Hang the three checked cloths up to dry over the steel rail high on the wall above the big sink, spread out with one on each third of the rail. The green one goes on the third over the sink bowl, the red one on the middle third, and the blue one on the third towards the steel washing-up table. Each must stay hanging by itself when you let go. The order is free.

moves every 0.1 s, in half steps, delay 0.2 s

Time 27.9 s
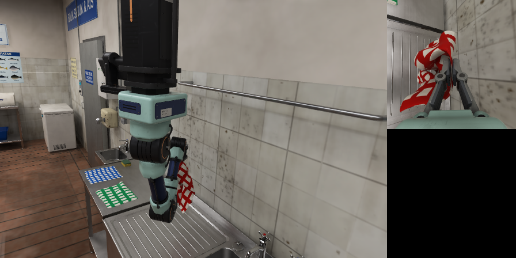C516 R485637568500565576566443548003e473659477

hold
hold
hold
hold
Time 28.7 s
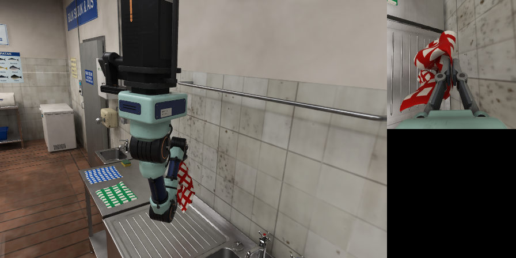C516 R485637568500565576566443548003e473659476

B477542500
B474550500
B471555501
B472555501
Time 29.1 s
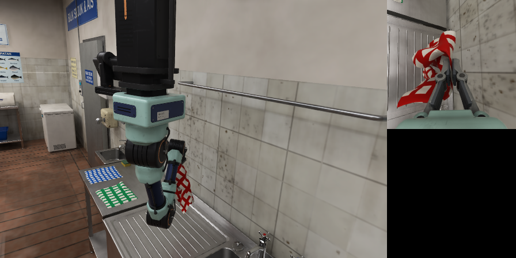C516 R483637553500565576566443548003e471659458

R500500500 B473551500
B478543500
B483533500
B489522500
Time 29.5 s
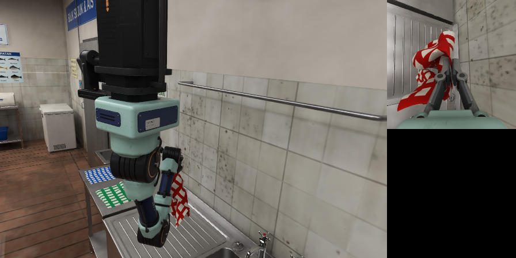C516 R480638528500565576566443548003e468659434

hold
hold
hold
hold
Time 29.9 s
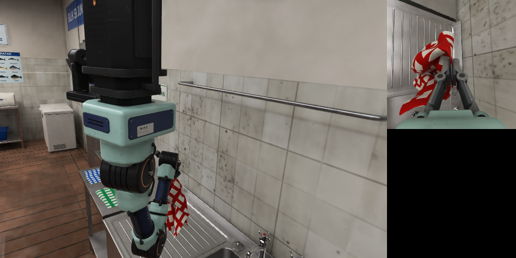C516 R479638519500565576566443548003e467659428

hold
hold
hold
hold
